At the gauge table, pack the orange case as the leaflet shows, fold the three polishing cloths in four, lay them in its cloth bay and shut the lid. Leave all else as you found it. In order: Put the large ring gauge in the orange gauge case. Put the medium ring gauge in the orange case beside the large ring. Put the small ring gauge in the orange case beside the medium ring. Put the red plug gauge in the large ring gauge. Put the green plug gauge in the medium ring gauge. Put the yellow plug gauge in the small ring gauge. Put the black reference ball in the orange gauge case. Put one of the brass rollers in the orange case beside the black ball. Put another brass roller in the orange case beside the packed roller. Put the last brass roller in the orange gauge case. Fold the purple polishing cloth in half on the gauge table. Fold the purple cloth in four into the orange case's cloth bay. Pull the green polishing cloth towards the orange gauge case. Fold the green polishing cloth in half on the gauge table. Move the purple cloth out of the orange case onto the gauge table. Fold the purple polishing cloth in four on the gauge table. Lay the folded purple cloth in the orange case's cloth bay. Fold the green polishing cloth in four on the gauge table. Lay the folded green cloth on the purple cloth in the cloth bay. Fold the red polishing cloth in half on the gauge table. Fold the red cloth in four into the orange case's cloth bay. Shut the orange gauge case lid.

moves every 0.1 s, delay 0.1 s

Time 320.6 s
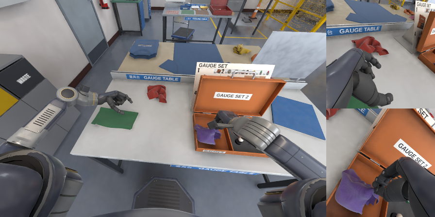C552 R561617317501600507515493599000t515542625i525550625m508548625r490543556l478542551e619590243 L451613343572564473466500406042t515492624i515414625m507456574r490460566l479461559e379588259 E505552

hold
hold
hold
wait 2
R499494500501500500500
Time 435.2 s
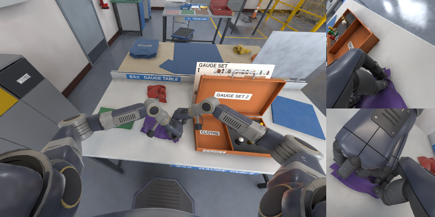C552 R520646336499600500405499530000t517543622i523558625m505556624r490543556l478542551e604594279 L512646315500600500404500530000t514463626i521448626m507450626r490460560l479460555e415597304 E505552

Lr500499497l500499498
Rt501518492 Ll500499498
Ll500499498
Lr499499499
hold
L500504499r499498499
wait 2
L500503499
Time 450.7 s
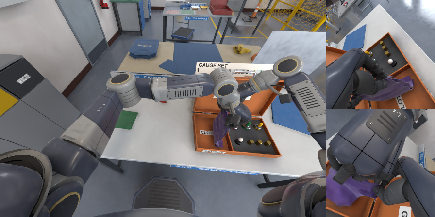C552 R572602333500600500400500509000t518543622i523558625m506555625r490543556l478542551e619577265 L570603311500600500400500509000t513463625i520448626m506450626r490457556l478458551e467563320 E505552

R511484499e503487501 L510484499
R511484499 L511484498
R511484498 L511484498
R511485498 L511485498e513489496
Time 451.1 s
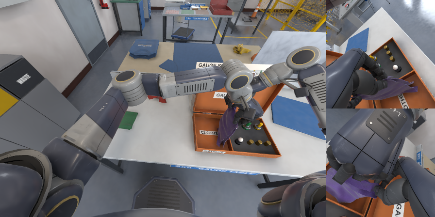C552 R577596333500600500400500509000t518543622i523558625m506555625r490543556l478542551e620573265 L575597311500600500400500509000t513463625i520448626m506450626r490457556l478458551e472560319 E505552

R512486498 L512485499
R512486498 L512485499
R512485499 L513485498
R513486499e502487500 L513486498500500499500
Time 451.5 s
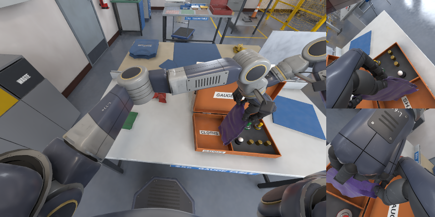C552 R582590332500600500400500509000t518543622i523558625m506555625r490543556l478542551e620570265 L580591310500600500400500509000t513463625i520448626m506450626r490457556l478458551e478555317 E505552

R513487498e503483498 L513486498
R513487498e503482497 L513487498
R512488498e502484499 L512489498
R510490498 L510490498
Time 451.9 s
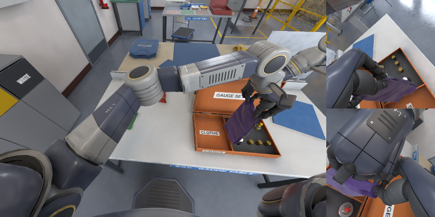C552 R589585332500600500400500509000t518543622i523558625m506555625r490543556l478542551e622563264 L587586310500600500400500509000t513463625i520448626m506450626r490457556l478458551e484552313 E505552

R507492499 L507492499
R505494499 L504494499
L501496499
hold
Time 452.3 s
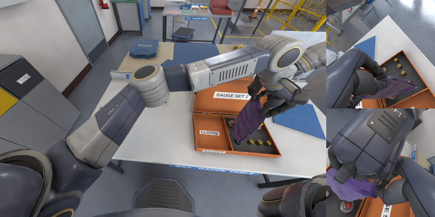C552 R592582332500600500400500509000t518543622i523558625m506555625r490543556l478542551e622560264 L590583310500600500400500509000t513463625i520448626m506450626r490457556l478458551e489550310 E505552

hold
R499499499
hold
hold
